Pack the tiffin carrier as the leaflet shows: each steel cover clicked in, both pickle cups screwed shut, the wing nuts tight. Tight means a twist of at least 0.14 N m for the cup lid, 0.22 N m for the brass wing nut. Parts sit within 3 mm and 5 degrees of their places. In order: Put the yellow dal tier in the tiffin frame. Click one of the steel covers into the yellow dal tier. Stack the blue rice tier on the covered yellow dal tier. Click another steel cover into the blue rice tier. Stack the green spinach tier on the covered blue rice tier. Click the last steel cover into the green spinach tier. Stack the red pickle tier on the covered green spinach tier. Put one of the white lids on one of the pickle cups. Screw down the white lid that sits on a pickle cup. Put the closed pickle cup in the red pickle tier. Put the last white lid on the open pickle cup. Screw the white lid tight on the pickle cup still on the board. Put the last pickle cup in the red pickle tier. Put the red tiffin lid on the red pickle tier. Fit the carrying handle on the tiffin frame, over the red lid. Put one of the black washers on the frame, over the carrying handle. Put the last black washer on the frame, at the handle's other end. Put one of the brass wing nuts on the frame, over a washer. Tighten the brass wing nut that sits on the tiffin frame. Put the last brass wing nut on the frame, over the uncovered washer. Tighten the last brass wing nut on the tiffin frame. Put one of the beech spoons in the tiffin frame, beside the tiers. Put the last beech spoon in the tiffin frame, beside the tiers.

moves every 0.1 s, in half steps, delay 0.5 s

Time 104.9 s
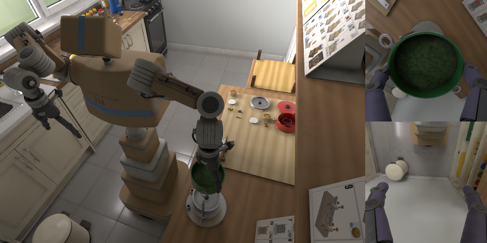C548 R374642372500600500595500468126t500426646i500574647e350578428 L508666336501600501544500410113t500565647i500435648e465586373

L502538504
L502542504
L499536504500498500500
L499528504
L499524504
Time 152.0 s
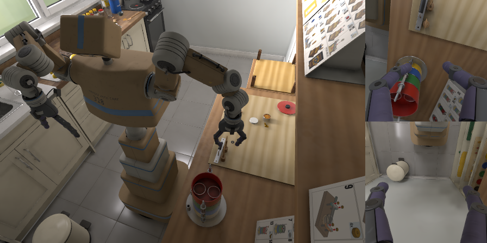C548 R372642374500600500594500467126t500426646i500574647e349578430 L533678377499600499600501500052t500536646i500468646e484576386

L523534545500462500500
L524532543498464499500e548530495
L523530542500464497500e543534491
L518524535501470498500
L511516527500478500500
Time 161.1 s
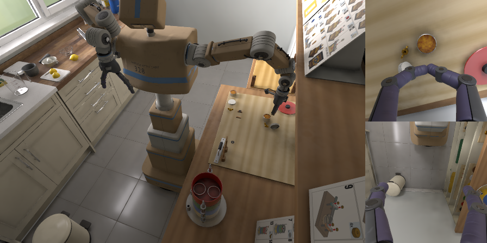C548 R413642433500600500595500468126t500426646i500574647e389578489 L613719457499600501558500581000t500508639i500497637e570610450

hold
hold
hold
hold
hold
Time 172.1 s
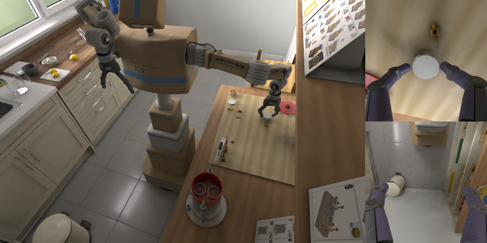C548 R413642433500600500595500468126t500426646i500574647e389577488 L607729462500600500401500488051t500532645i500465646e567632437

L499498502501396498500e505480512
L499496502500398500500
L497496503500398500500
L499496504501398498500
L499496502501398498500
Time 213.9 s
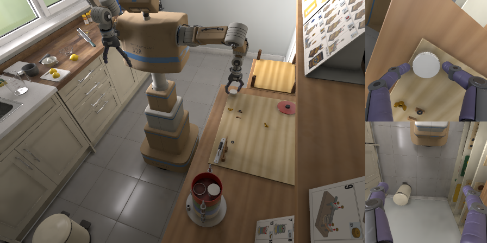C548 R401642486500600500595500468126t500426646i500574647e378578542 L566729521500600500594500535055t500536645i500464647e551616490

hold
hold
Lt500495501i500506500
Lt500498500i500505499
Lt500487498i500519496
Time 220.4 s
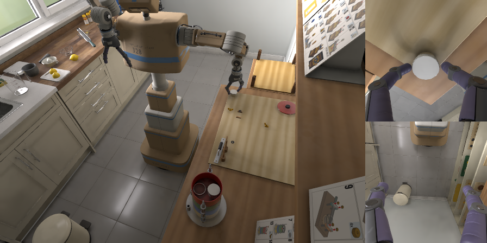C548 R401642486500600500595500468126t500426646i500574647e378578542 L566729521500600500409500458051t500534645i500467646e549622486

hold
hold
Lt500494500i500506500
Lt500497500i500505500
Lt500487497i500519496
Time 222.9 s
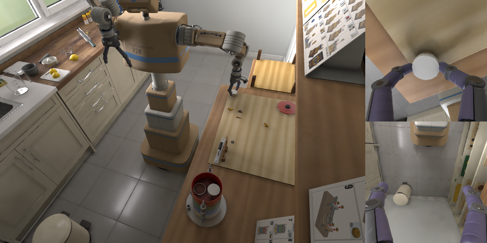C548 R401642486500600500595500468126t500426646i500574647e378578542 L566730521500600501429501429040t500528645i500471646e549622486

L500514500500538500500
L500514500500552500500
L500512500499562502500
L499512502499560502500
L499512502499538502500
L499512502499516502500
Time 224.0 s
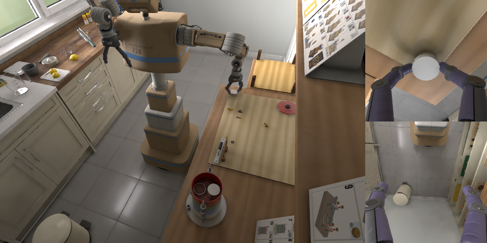C548 R401642486500600500595500468126t500426646i500574647e378578542 L567730521501600500404501473040t500528645i500472645e549624485

L499496502t500503500i500498500
L499494502t500504500i500496500
L499494502500494500500
L499496502500460500500t500502500e502490504
L499496502498426499500t500502500i500498500
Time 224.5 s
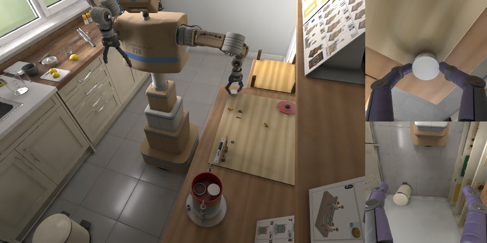C548 R401642486500600500595500468126t500426646i500574647e378578542 L567730521500600500403500474041t500529645i500471645e549624485

L499496504498410499500t500502501i500498501
L499498504500404500500
L499498502500402500500
L497498500500404500500t500501500
L497496503500406500500
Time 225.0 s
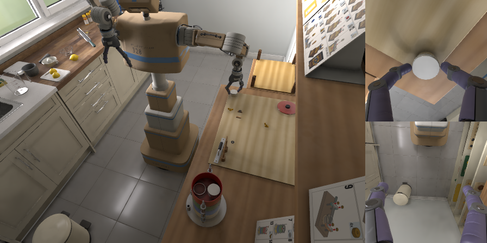C548 R401642486500600500595500468126t500426646i500574647e378578542 L567729521500600500407500463050t500533645i500467646e549623486

L499496504500406500500
L499498502500406500500
L499498502498412499500
L503496505498442499500
L506496508
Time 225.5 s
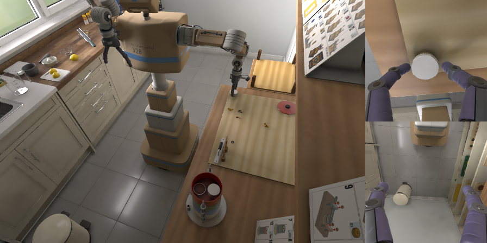C548 R401642486500600500595500468126t500426646i500574647e378578542 L567729521500600500468500405054t500535646i500465646e549621487

hold
hold
hold
Lt500495500i500505500
hold
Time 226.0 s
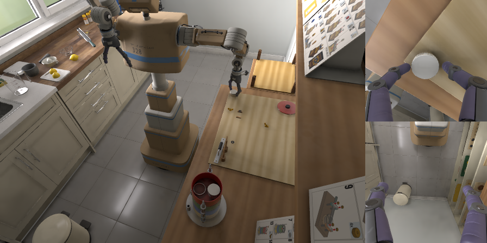C548 R401642486500600500595500468126t500426646i500574647e378578542 L567729521500600500543499410055t500536646i500465646e550620488

Lt500495500i500505500
Lt500495500i500505500
Lt500495500i500501500
Lt500497499i500505499
Lt500491498i500515496
Lt500486496i500525493
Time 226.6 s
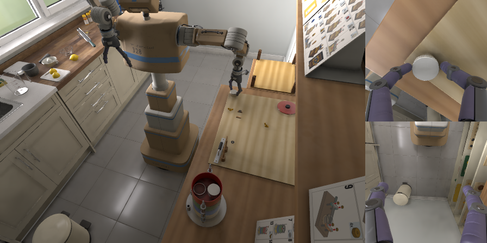C548 R401642486500600500595500468126t500426646i500574647e378578542 L568729521500600500544499410047t500532646i500468647e551620488

Lt500484495i500525492
Lt500482495i500525492
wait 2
L497476495500494500500
L490452484502486501500
L476438460500480500500e442448470
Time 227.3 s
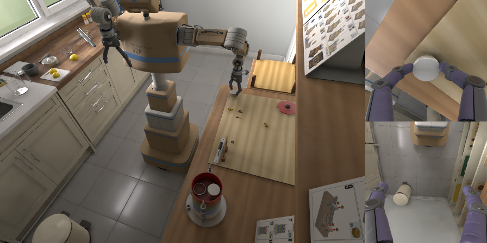C548 R401642486500600500595500468126t500426646i500574647e378578542 L568729521500600500544499410041t500530646i500472646e551620488

L463434438500476500500e420440465
L457434429500474500500
L457434426499474502500
L458434425499474502500
L459436427499474502500
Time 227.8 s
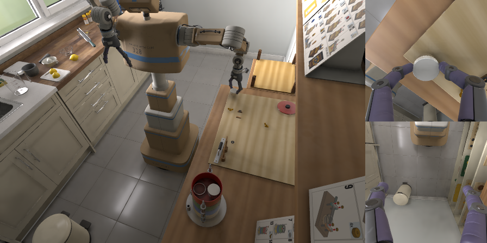C548 R402642486500600500595500468126t500426646i500574647e378578542 L567723519500600500549500413041t500529646i500472646e547617486

L459434427499474502500
L458434425500474500500
L457434426502474501500e418462521
L457434426499474502500
L460432426499472502500
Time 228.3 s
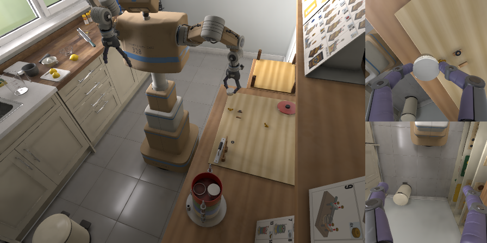C548 R401642486500600500595500468126t500426646i500574647e378578542 L556706499501600500568499427041t500529646i500472646e522601479

L460436429499474502500
L459434427499474502500
L458434425500472500500
L457434426500474500500
L460438431499476502500
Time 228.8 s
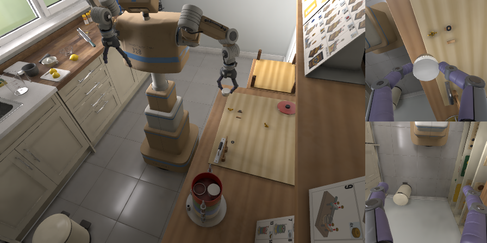C548 R401642486500600500595500468126t500426646i500574647e378578542 L545689478501600500584499446041t500529646i500472646e498591483

L468448445499480502500
L478464464499484502500
L488480483
L495492496497498500500
L497496503
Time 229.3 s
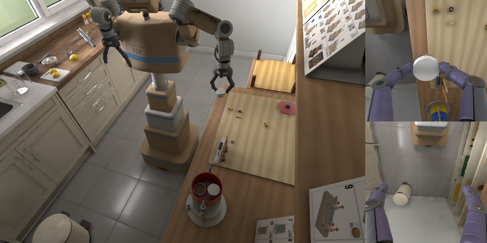C548 R401642486500600500595500468126t500426646i500574647e378578542 L534672458501600501594499467041t500529646i500472646e489585489

hold
hold
hold
L499498504
hold
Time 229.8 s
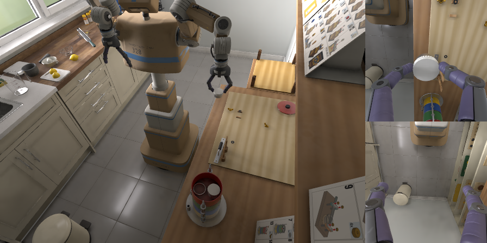C548 R402642486500600500595500468126t500426646i500574647e378578542 L530666451500600500597500476041t500529646i500472646e491582492

L499498504
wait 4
B503500500
B508501500
B512501500
B516501500
B520501500
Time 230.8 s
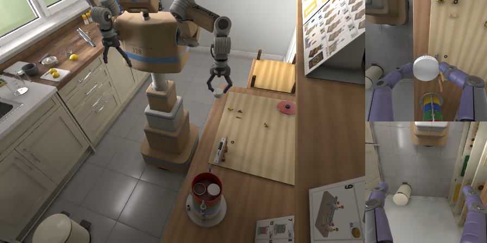C548 R401642486500600500595500468126t500426646i500574647e378578542 L530667451500600500597500476041t500529646i500472646e490582492

B524502500
B527502500
B530503500
B533503500
B537503500
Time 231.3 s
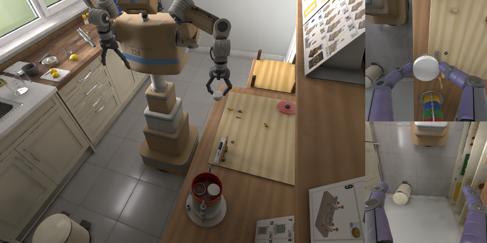C548 R400642481500600500595500468126t500426646i500574647e377578538 L529667445500600500597500476041t500529646i500472646e489582487

B540503500
B542503500
L499496504 B544503500
B545504500
B546504500
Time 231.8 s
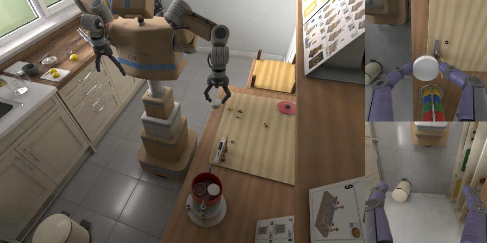C548 R396642466500600500595500468126t500426646i500574647e373578523 L525667430500600500597500476041t500529646i500472646e486582473

B547504500
B548503499
B548503499
B548504500
B547504500
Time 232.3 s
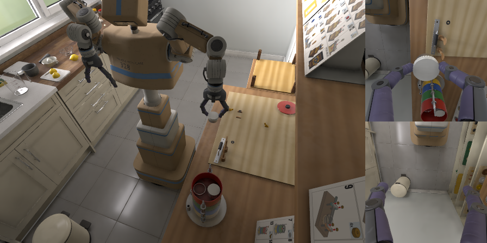C548 R391642443500600500595500468126t500426646i500574647e368578501 L519667407500600500597500476041t500529646i500472646e480582451

B547504500
B545504500
B544503500
B543503500
B540503500
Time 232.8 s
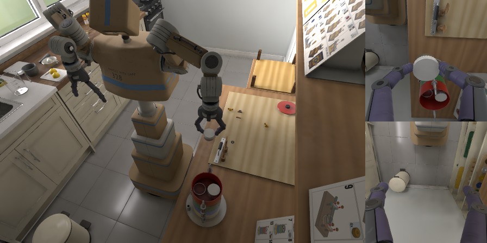C548 R384642418500600500595500468126t500426646i500574647e361578477 L513667382500600500597500476041t500529646i500472646e474582426

B538503500
B534503500
B532503500
B529502500
B525502500
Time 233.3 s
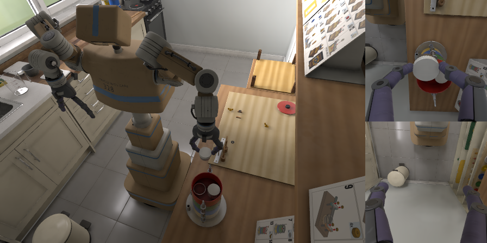C548 R378642395500600500595500468126t500426646i500574647e356578453 L507667359500600500597500476041t500529646i500472646e468582403

B521502500
B517501500
B513501500
B509501500
hold
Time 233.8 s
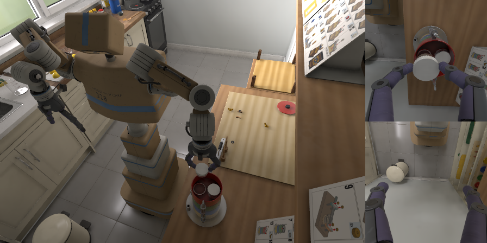C548 R375642378500600500595500468126t500426646i500574647e351578436 L503667343500600500597500476041t500529646i500472646e464582385

hold
hold
hold
hold
hold
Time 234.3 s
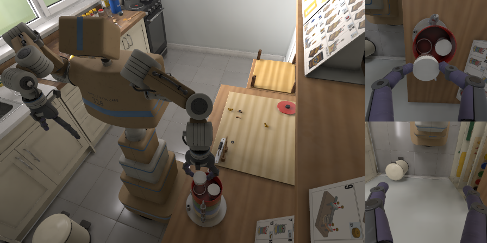C548 R373642371500600500595500468126t500426646i500574647e349577428 L501667335500600500597500476041t500529646i500472646e462582377

hold
hold
L499496504500544500500
L497496503500588500500
L497496503500606500500
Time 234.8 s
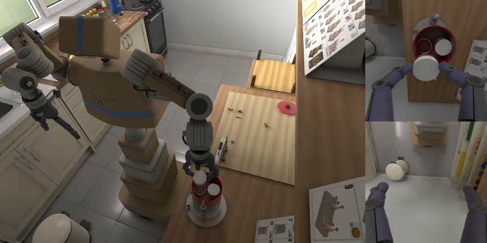C548 R373642371500600500595500468126t500426646i500574647e349578427 L501667336500600500597500476041t500529646i500472646e462582377

L499496502500604500500
L499496504500608500500
L499498504500608500500e499512489
L499498504500606500500i500524493e504502495
L497496503500600500500
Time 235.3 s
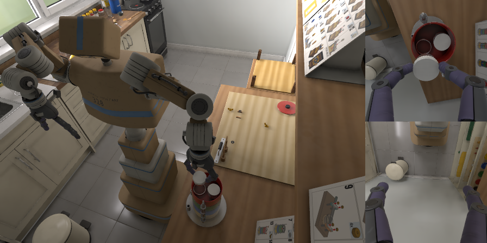C548 R373642371500600500595500468126t500426646i500574647e349578427 L501667336500600500580500439041t500529646i500472646e461584375

L497496503500562500500
hold
hold
L499496504
hold
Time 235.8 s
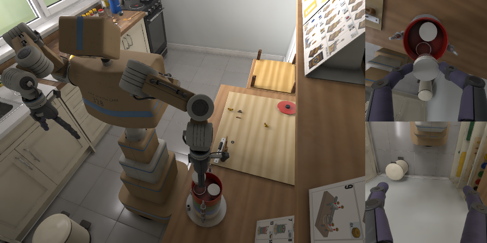C548 R373642371500600500595500468126t500426646i500574647e349578427 L501667336500600500494500400041t500529646i500472646e460586373

hold
hold
L497496503
L497496503500502500500
hold
hold
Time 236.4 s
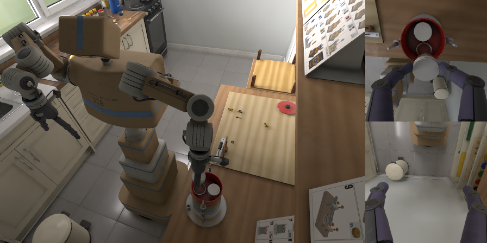C548 R373642371500600500595500468126t500426646i500574647e349578427 L501667336500600500476500403041t500529646i500471646e459587372

L501518508
L501544514
L500568513
L499576507
L499566504
L499546504
L499530504
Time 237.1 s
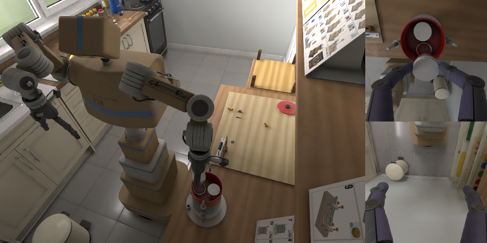C548 R373642371500600500595500468126t500426646i500574647e349577427 L501668336500600500475500403041t500529646i500471646e459588371

L497520503
L497510503e504504498
hold
hold
hold
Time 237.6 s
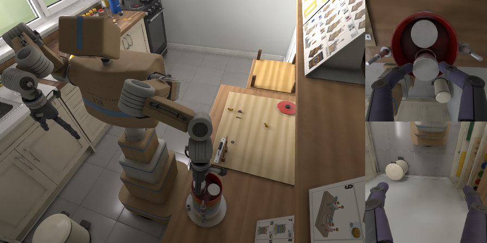C548 R373642371500600500595500468126t500426646i500574647e349578427 L502686337500600501475501403041t500529646i500471646e457598364

hold
hold
L499498504
L499502504
L497504503
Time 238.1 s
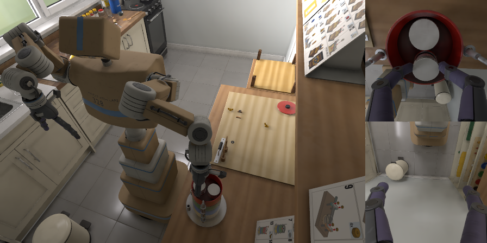C548 R373642371500600500595500468126t500426646i500574647e349578427 L502689337500600500475500403041t500529646i500471646e457599363

L497504503
L499504504
L499506504
L497506503
L497506503
hold
L499496504
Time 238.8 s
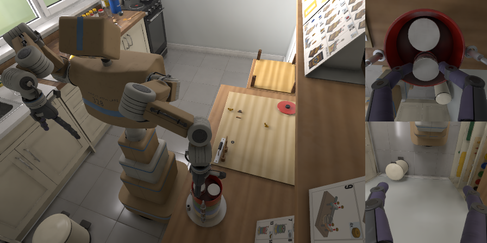C548 R373642371500600500595500468126t500426646i500574647e349578427 L502691337500600500475500403041t500529646i500471646e457599363

hold
hold
hold
L497496503
hold
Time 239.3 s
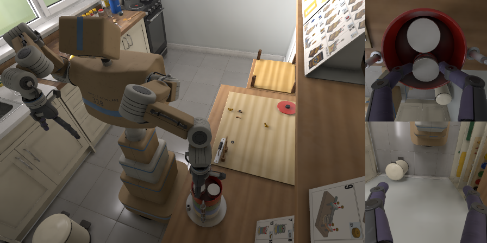C548 R373642371500600500595500468126t500426646i500574647e349578427 L502692337500600500475500403041t500529646i500471646e457600362

Lt500490498i500514497
Lt500499500i500501500
Lt500502500i500498500
Lt500503500i500497500
hold
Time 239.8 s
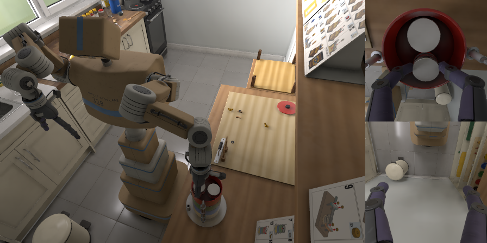C548 R373642371500600500595500468126t500426646i500574647e349578427 L502692337500600500475500403041t500529646i500471646e457600362

L499498504
L502492504t500502500i500496500
L509480502t500502500i500495500
L513458500
L513428500t500501500i500498500
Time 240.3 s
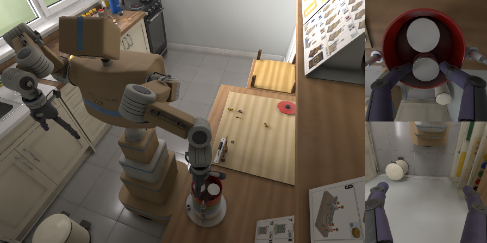C548 R373642371500600500595500468126t500426646i500574647e349578427 L501692337500600500475500403045t500532646i500470647e457600362

L510416500t500501500
L506424502
L503450503
L500474503
hold
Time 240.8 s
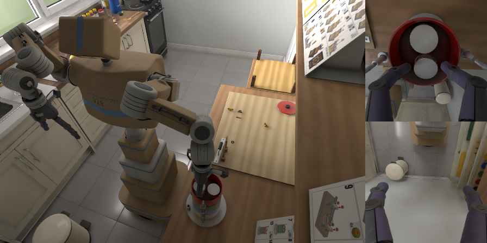C548 R373642371500600500595500468126t500426646i500574647e349578427 L504686337500600500475500403052t500534646i500465647e458598363

hold
hold
L518492512499498502500t500495500i500505500
L542488521499494502500
L570490531500492500500i500505500
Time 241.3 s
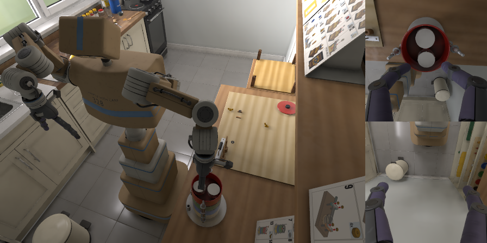C548 R373642371500600500595500468126t500426646i500574647e349578427 L505673336500600500475500403053t500535646i500465647e461590369

L588494538498492499500t500497499i500505499
L595498545498490499500t500492498i500511497
L595498545500490500500t500500501i500501500
L594502543501490498500t500502501
L592514542501490498500
L580536537500490497500
